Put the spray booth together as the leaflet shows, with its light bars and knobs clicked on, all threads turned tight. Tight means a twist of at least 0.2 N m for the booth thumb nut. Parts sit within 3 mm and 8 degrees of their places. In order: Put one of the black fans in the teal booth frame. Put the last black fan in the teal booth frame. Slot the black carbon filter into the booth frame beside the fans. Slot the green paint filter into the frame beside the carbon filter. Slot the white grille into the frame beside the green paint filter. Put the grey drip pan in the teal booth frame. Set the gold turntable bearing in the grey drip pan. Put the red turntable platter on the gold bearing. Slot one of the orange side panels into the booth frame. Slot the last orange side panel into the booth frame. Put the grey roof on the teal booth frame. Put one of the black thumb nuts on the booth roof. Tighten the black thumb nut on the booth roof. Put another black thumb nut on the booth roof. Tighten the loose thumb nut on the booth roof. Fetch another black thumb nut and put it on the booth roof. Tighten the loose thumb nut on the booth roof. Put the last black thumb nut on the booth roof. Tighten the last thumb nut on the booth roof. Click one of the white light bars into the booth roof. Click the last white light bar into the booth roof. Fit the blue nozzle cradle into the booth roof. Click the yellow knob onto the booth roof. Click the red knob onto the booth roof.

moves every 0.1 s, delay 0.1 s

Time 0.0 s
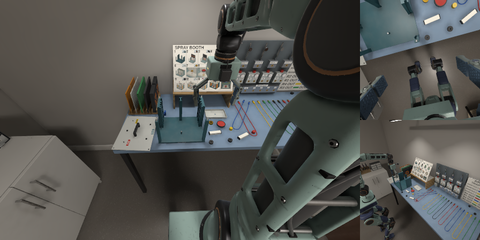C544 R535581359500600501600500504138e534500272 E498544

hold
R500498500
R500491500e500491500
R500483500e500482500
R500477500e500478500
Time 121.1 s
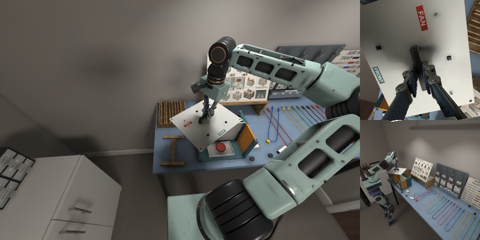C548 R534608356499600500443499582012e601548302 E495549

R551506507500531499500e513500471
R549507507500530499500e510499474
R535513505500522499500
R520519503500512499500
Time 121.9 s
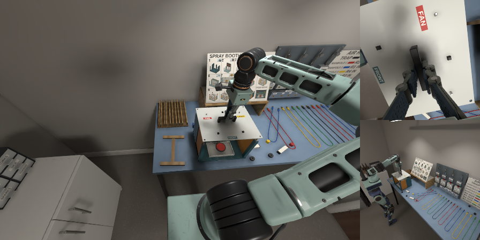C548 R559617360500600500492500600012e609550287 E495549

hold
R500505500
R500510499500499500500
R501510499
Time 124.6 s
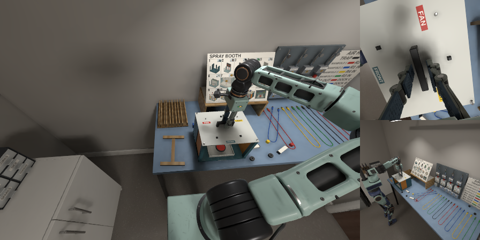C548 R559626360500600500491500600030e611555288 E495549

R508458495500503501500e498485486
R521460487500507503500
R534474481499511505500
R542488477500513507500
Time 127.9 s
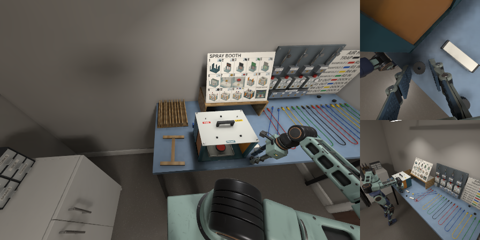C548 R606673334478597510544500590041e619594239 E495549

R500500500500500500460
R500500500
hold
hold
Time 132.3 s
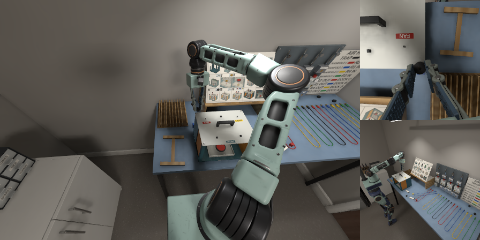C548 R524621383508597477406500466023e575553332 E495549

R500507500
R500507500e502506502
R500506500
R500505500
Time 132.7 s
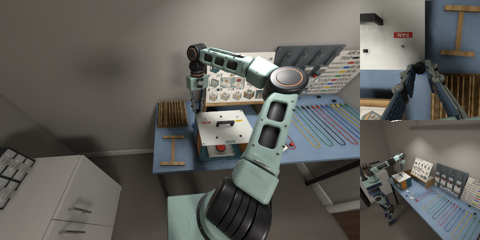C548 R524624383508597477406500467023e576555332 E495549

hold
hold
R500500501500500500514
hold
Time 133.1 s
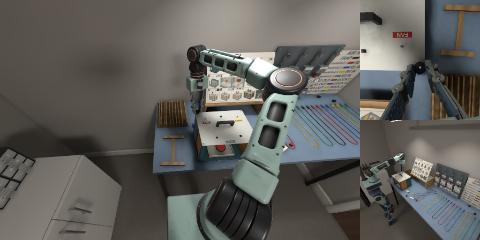C548 R523625383508597477406500467023e576556333 E495549

hold
hold
R500500499501500500500
R501501498506500502500
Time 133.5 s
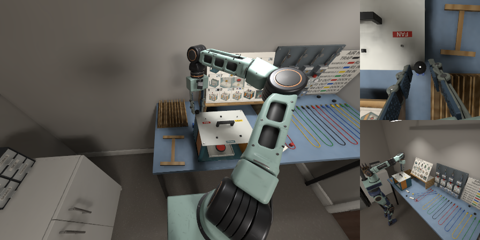C548 R523625383508597478406500467037e576556333 E495549

R501501498512500505500
R502500497515500506500
R501500496514500505500
R500500498509499503500
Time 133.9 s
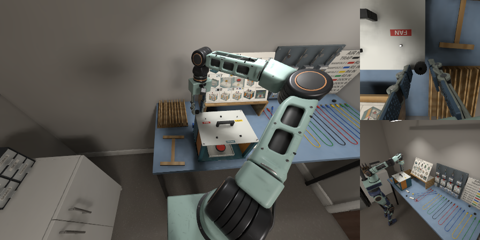C548 R524626382502600495406500467037e584553325 E495549

R500500500503498502500
hold
hold
hold
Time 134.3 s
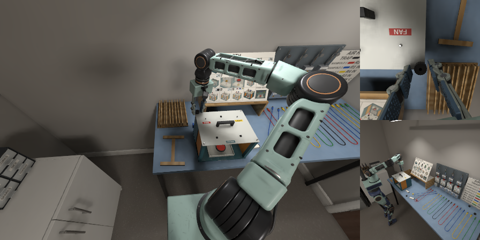C548 R524626382500600500406500465037e589552321 E495549

R499500500500501500476
R500500500500505500500e500502501
R500500500500523500500e498496499
R500500500500542500500
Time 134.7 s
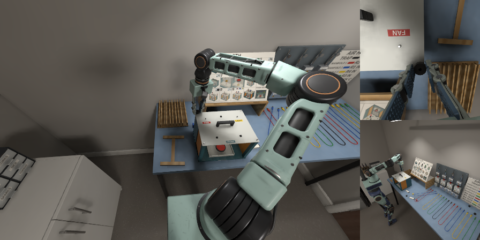C548 R524626382500600500404500472024e589553321 E495549

R500500500500551499500e493483496
R500500500500554500500
R501500500500554500500
R501500500499555500500e490482495
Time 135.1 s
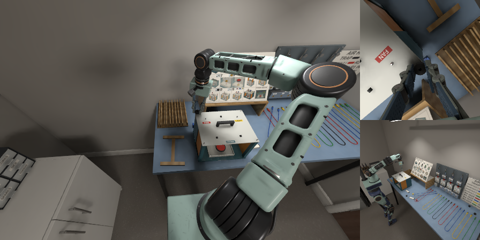C548 R524626382499600501412499547023e586546319 E495549

R501500500499555500500
R501500500499554499500e489483496
R501500499499554499500
R501500499499554499500
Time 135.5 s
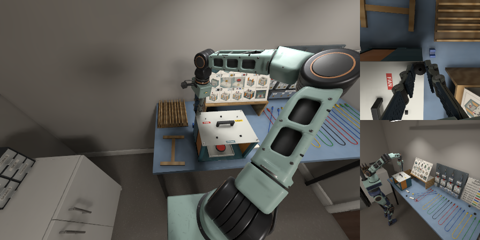C548 R524626382499600501475499597023e582538317 E495549

R501500499499554499500e485483495
R501500499499555499500
R501500499499554500500
R501500499499554500500e484485496
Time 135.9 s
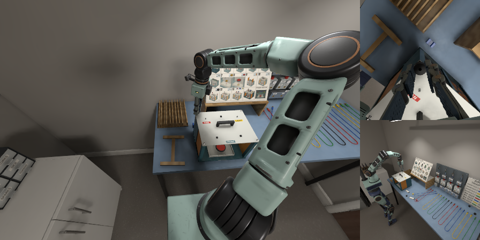C548 R524626382500600501554499584023e575530314 E495549

R501501499499554500500
R501501498499554500500
R501501498499554500500e482488496
R501501498499554500500
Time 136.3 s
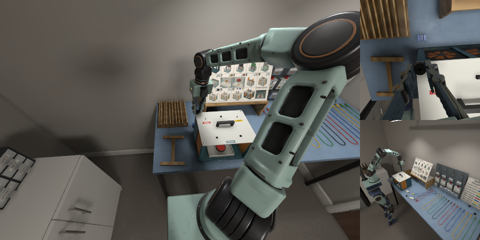C548 R524626382500600501599500517023e567523312 E495549

R501501498499554500500e483490497
R500501498499555500500
R500501498499555500500
R500501498499554500500e483492498
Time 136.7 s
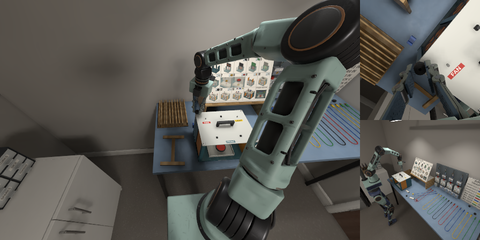C548 R524626382500600501579501439023e559518310 E495549

R500501498499554500500
R500501498499555500500
R500501499499554500500e486495499
R500501499499553500500
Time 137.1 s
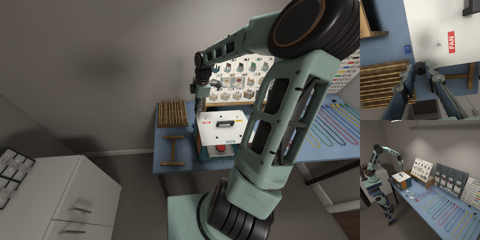C548 R524626382500600501509501400023e551514309 E495549

R500501499499553500500
R500501499499554500500e487498499
R500501499499554500500
R500501499499550500500
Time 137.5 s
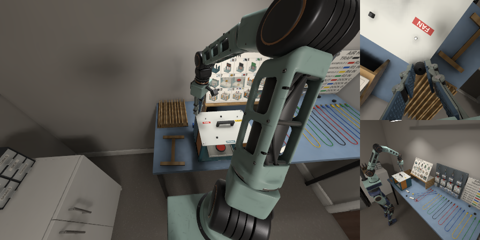C548 R524626382500600501433500426023e545512308 E495549

R500501499499532500500
hold
hold
hold
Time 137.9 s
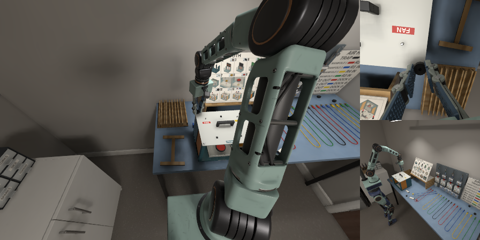C548 R524626382500600501410500456023e541511308 E495549

R500501499499499500512
R500501499500495500500
R500501500500477500500
R500499501500458500500
R500500501500450500500
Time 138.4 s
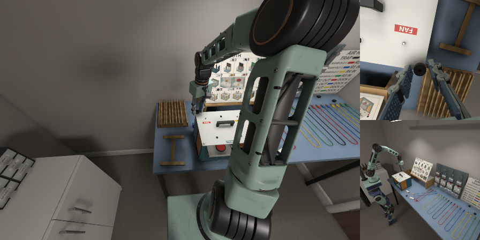C548 R524626382500600500418500443035e542512308 E495549

R500500501500447500500
R500500500500447501500e516505503
R500500500500448501500
R500500500500447500500
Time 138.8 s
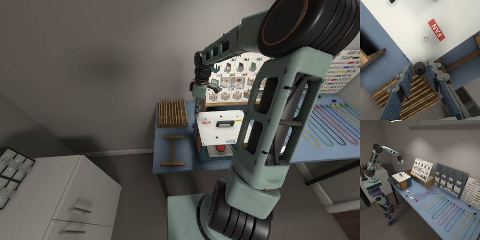C548 R524626382500600500482500402035e547513309 E495549

R499500500500448500500e516506504
R500500501500448500500
R501500500500447500500
R500500500500447500500e518509503
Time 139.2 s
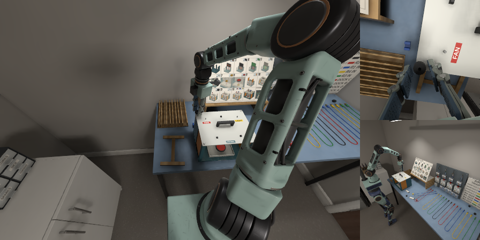C548 R524626382500600500558500418035e554516310 E495549

R499500500500448500500
R500500501500448500500
R500500500500447500500e519512505
R500500500499448500500
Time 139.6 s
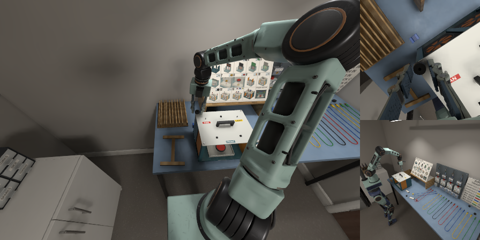C548 R524626382500600501599500486035e561519311 E495549

R501501500499448500500
R500501500500448500500e518514505
R499500500500447501500
R500500500500447501500
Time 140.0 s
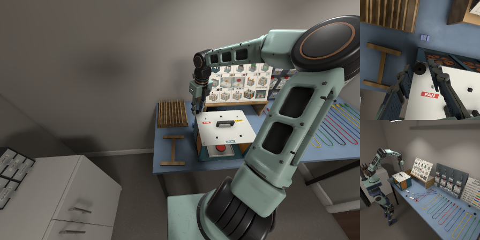C548 R524626382500600500579500561035e570525313 E495549

R500500500500448500500e516517505
R499500500500447500500
R500500500500447500500
R500501500500448500500e514518506
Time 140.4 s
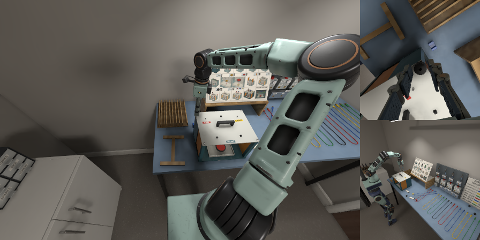C548 R524626382500600500511500599035e577532315 E495549

R500501500500448500500
R500500500500447500500e513519506
R500500500500447500500
R500501500500447500500
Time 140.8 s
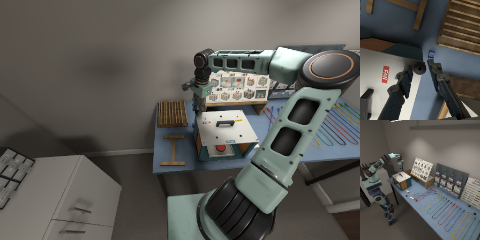C548 R524626382500600500436500577035e582540318 E495549

R500501500500451500500e509517505
R500500500500469500500
hold
hold
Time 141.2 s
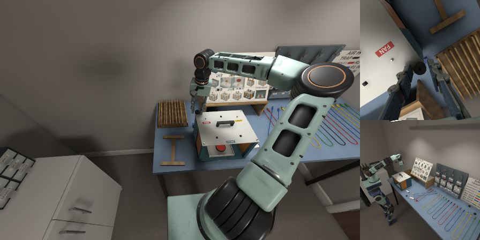C548 R524626382500600500402500522035e586547320 E495549

hold
R500500500500501500478
R500500500500505500500
R500500500500523500500
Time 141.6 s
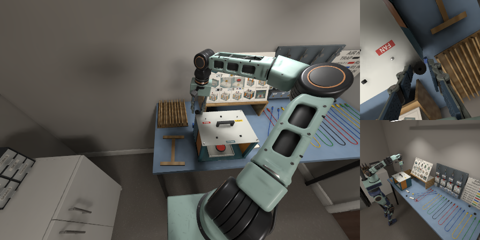C548 R524626382500600500402500521035e586547320 E495549

R500500500500541500500e493487496
R500500500500550500500
R500500500500553500500e490483495
R500500500500553499500
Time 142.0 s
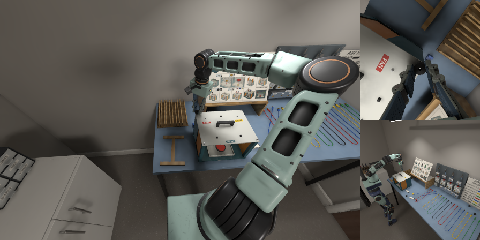C548 R524626382500600500426500567023e583541318 E495549

R500500500500553500500e488482495
R500500500500553500500
R499500500500553499500e485483496
R499500500500552499500
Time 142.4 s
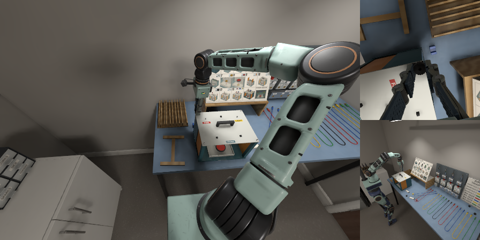C548 R524626382499600500498500600023e578534316 E495549

R500500500500552500500
R500500500500553500500e483485495
R500500500499553500500
R500500500499553500500
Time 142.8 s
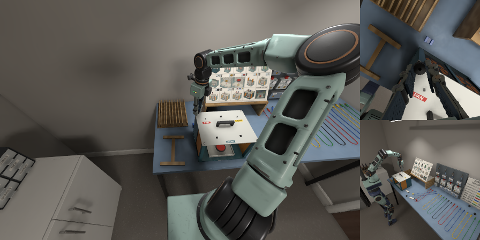C548 R524626382500600501570500572023e571526314 E495549

R500500500499553500500e483488497
R500500500500553500500
R500500500500552500500
R500500500499552500500e484491498
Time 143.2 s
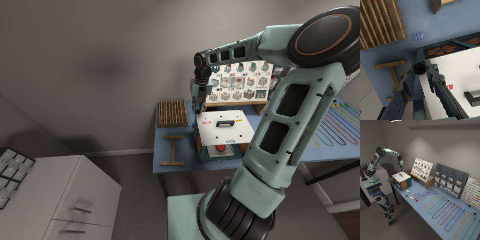C548 R524626382500600501600500499023e563520311 E495549

R500500500500552500500
R500500500500553500500e484493498
R500500500499553500500
R500500500500553500500
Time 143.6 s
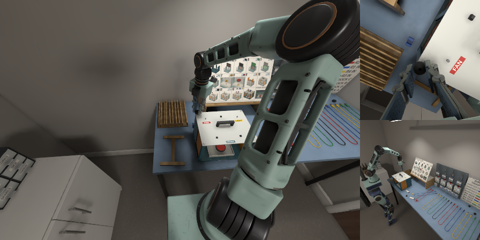C548 R524626382500600500569501427023e556516310 E495549

R500500500500553499500e485495498
R500501500499552499500
R500501500500552500500
R500501500500552499500
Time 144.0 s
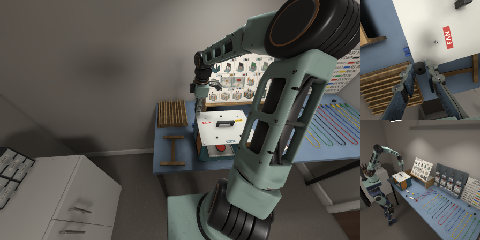C548 R524626382500600500495500400023e549514309 E495549

R500501500499553500500
R500501500499553500500e489497500
R500501500499549500500
R500501500499531500500
